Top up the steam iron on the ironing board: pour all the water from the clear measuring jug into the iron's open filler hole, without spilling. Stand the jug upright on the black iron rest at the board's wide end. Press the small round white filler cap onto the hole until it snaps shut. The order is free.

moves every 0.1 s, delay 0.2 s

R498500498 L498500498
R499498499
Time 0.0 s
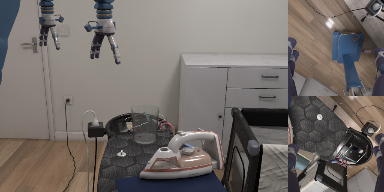C517 R463556556500600500432500574126t500425646i512574647m488574647e400482498 L386557639500600500568500426126t500575645i512426647m488426647e323482581

R501499500501501500500
R502502500502505502500
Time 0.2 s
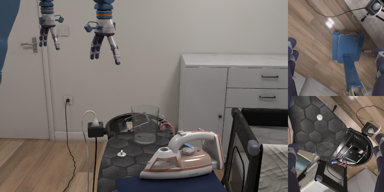C517 R463556556500600500432500574126t500425646i512574647m488574647e400482498 L386557639500600500568500426126t500575645i512426647m488426647e323482581

R503506500503509505500
R508511500506516508500
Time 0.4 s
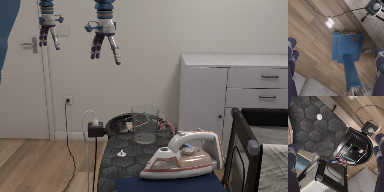C517 R463557556499600501434498576126t500425646i512574647m488574647e401482498 L386557639500600500568500426126t500575645i512426647m488426647e323482581

R513516500508523511500
R518522501508529514500
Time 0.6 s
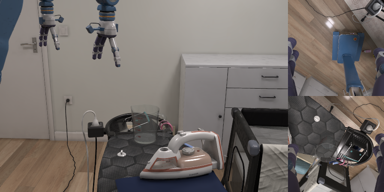C517 R465559557493600505444492582126t500425646i512574647m488574647e405484497 L386557639500600500568500426126t500575645i512426647m488426647e323482581

R522527501506532515500
R526531502505535516500
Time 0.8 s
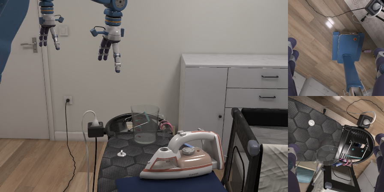C517 R467562558487598511458484589126t500425646i512574647m488574647e409485495 L386557639500600500568500426126t500575645i512426647m488426647e323482581

R527533502503535516500
R529535502501537515500
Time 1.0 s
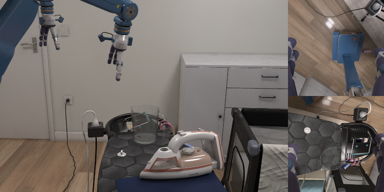C517 R474570559477595522491476596126t500425646i512574647m488574647e422492494 L386557639500600500568500426126t500575645i512426647m488426647e323482581

R530536502499537514500
R530536501498536514500
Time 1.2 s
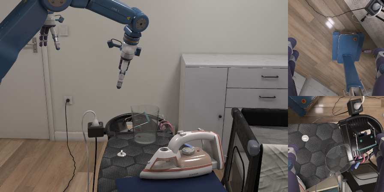C517 R481578560473592529521476595126t500425646i512574647m488574647e430499494 L386557639500600500568500426126t500575645i512426647m488426647e323482581

R531538502497537513500
R531536502496535512500
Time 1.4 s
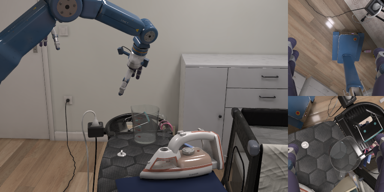C517 R488586561471589535548481586126t500425646i512574647m488574647e437507495 L386557639500600500568500426126t500575645i512426647m488426647e323482581

R527535500496533511500
R520531499496527509500
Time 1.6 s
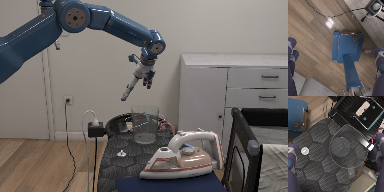C517 R495595562472587540570490571126t500425646i512574647m488574647e442515497 L386557639500600500568500426126t500575645i512426647m488426647e323482581

R512523498497520506500
R505513498499512503500
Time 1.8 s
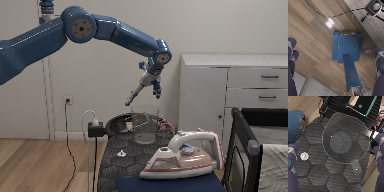C517 R501602563474587543584498554126t500425646i512574647m488574647e445522499 L386557639500600500568500426126t500575645i512426647m488426647e323482581

R501506497499506501500
hold
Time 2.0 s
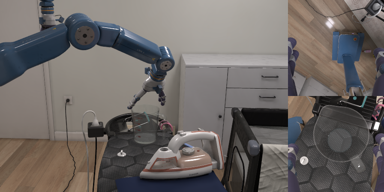C517 R503605563475587544588501547126t500425646i512574647m488574647e446524499 L387557639500600500568500426126t500575645i512426647m488426647e323482581

R494502496500501501500
R493502496500501501500
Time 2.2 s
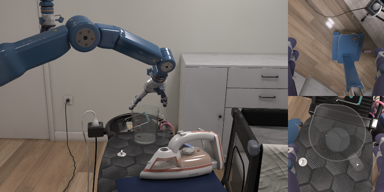C517 R504605563477587544589501545126t500425646i512574647m488574647e446526499 L386557639500600500568500426126t500575645i512426647m488426647e323482581

hold
hold
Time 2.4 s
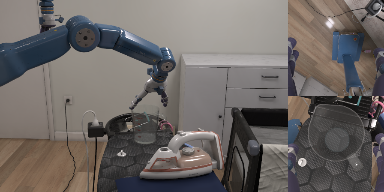C517 R505605564477586545590501544126t500425646i512574647m488574647e446526499 L386557639500600500568500426126t500575645i512426647m488426647e323482581

hold
R491503495
R491502494
R491502494
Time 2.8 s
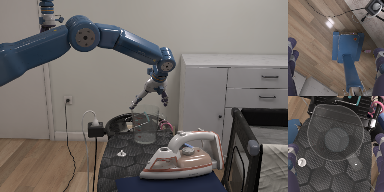C517 R505605564478587545590500544126t500425646i512574647m488574647e446525499 L386557639500600500568500426126t500575645i512426647m488426647e323482581

hold
hold
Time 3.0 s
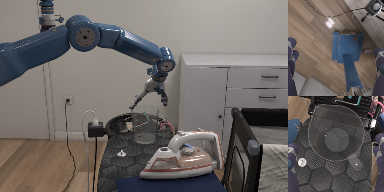C517 R505605563477587545590501544126t500425646i512574647m488574647e446525499 L386557639500600500568500426126t500575645i512426647m488426647e323482581

hold
R492504497
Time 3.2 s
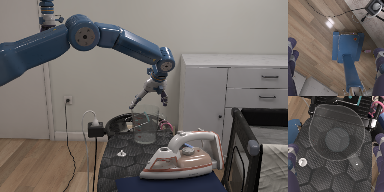C517 R504605563477586545590501544126t500425646i512574647m488574647e446525499 L386557639500600500568500426126t500575645i512426647m488426647e323482581

R491507498499500501500t500501500i500499500m500499500
R489514502499499501500
R487520505499498502500
